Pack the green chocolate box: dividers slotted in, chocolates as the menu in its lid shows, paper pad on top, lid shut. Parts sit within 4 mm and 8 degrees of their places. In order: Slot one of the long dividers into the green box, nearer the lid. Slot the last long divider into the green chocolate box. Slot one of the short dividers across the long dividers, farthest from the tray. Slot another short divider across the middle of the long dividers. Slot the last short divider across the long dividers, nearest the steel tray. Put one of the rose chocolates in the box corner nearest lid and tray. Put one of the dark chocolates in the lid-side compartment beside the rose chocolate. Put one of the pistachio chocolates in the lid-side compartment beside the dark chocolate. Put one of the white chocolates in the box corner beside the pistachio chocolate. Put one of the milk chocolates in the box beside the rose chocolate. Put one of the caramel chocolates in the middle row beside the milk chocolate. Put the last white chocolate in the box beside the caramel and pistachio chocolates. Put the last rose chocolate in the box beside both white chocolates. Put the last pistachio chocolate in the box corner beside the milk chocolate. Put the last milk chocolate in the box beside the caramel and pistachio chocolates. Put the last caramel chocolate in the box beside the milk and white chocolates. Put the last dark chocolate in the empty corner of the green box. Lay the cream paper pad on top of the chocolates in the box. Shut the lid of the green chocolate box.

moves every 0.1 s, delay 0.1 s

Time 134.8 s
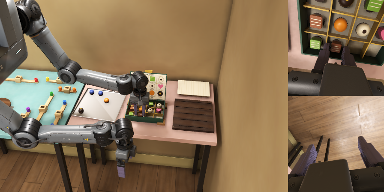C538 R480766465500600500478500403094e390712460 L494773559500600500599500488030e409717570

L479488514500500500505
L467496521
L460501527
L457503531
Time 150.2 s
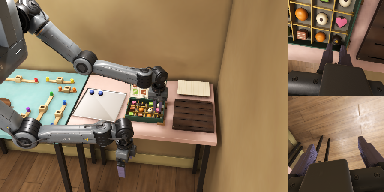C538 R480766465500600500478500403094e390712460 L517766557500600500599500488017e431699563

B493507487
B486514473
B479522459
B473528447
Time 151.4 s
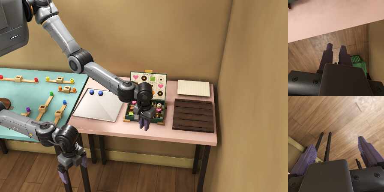C538 R426766456500600500437500422094e345712489 L499766522500600500584500445017e425699565

B485516470
B492508484
hold
hold
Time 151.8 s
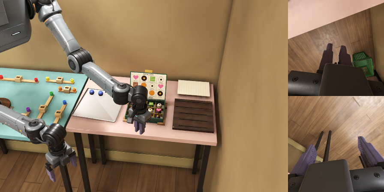C538 R416766457500600500431500428094e336712499 L495767517500600500579500439017e424699566

hold
hold
hold
hold
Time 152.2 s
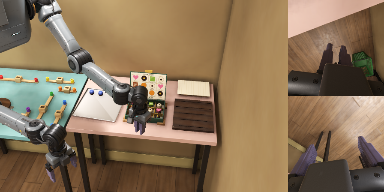C538 R417766456500600500431500427094e337712498 L495766517500600500579500439017e424699566

hold
L501500501
L504500503499499499500
L510499506498497499500e501504507
L516498511497495498500e503507512
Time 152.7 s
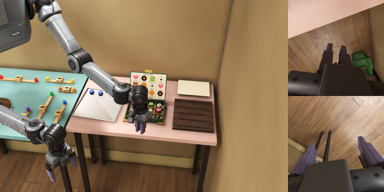C538 R417766456500600500431500427094e337712498 L496766518501600499580499440017e424699566

L523496517496493496500e503510517
L527494523495491495500e503512521
L532490530495490494500e504512525
L535486537494489493500e504513528
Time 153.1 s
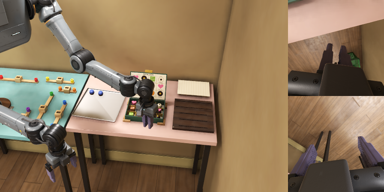C538 R417766456500600500431500427094e337712498 L506764526507600493586490450017e425703573

L536482543494488491500e503513531
L535477548495488490500e502513533
L532473551496488489500e502511534
L529471553496489489500e501509534
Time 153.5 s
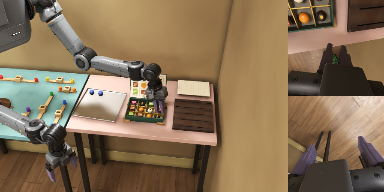C538 R417766456500600500431500427094e337712498 L522755546523597488591475467017e426708587

L524469552497490489500e500507532
L518469550498491489500e500506530
L512471544499492490500e499504527
L508475537499494492500e500503522
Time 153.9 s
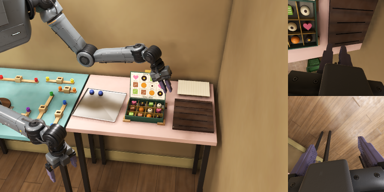C538 R417766456500600500431500427094e337712498 L531741569541591490589458482017e427712601

L506480529500495494500e500502517
L504485521500496495500e500501513
L501491511e500500507
L500497505
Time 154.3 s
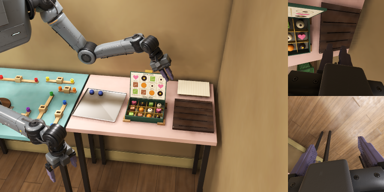C538 R417766456500600500431500427094e337712498 L533733580549587492586450488017e426713609

hold
hold
hold
hold
L504499514500500495500
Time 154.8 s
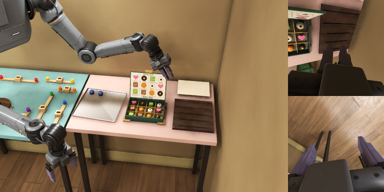C538 R417766456500600500431500427094e337712498 L533733581549587492586450488017e426713609

L508499530499500490500
L510499544498500486500
L512497550497501484500
L512497552497501483500e479505540
